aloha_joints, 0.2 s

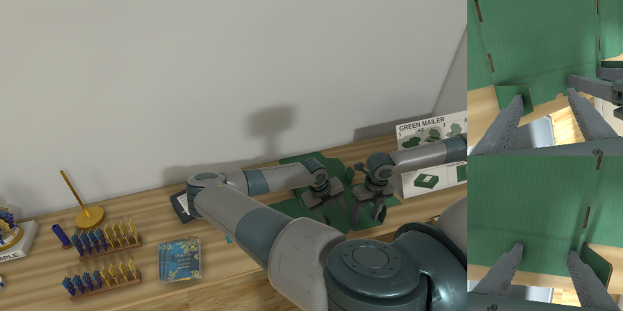R joints 67 35 -98 107 65 -76 77, 512 -153 795, 0 0 -100, -1 -100 0, 70. L joints 70 27 -97 107 72 -56 81, 513 -21 854, 0 -41 -91, -1 -91 41, 70. Torso joints 783. Base. Camera -53 408 1645, 79 -12 -60, -22 -97 -8
[1.225, 0.476, -1.696, 1.869, 1.250, -0.983, 1.413, 0.54, 1.169, 0.616, -1.716, 1.873, 1.131, -1.323, 1.344, 0.55, 0.783, 0.000, 0.000, 0.000]

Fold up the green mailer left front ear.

[1.175, 0.473, -1.703, 1.830, 1.215, -0.936, 1.385, 0.54, 1.154, 0.608, -1.725, 1.853, 1.116, -1.309, 1.341, 0.55, 0.782, 0.000, 0.000, 0.000]
